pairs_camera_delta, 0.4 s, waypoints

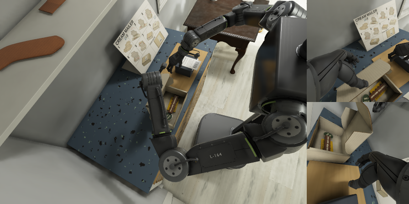R 133 -201 981, 7 45 89, -89 43 -14, 48, tips 12 9 105, 20 70 106, 5 70 106, -8 34 55, -18 33 50. L 9 -95 786, 49 16 86, 78 36 -51, 58, tips 12 -4 105, 18 -74 106, 3 -75 105, -10 -75 102, -24 -77 91. Base. Camera 1759, -14 -40 -91

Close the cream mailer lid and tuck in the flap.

R: position x=-61 y=+12 z=+27 rotation rx=-4.1 ry=-4.6 rz=-19.8 grip=+1 thumb thumb_x=+0 thumb_y=-1 thumb_z=+0 index index_x=+0 index_y=+1 index_z=+0 middle middle_x=+0 middle_y=+0 middle_z=+0 ring ring_x=+0 ring_y=+0 ring_z=+0 little little_x=+0 little_y=+0 little_z=-1 | L: position x=+0 y=+1 z=+0 rotation rx=+0.0 ry=+0.1 rz=+0.0 grip=+1 thumb thumb_x=+0 thumb_y=+0 thumb_z=+0 index index_x=+0 index_y=+0 index_z=+0 middle middle_x=+0 middle_y=+0 middle_z=+0 ring ring_x=+0 ring_y=+0 ring_z=+0 little little_x=+0 little_y=+1 little_z=+1 | base forward=+0 left=+0 turn_left=+0.0
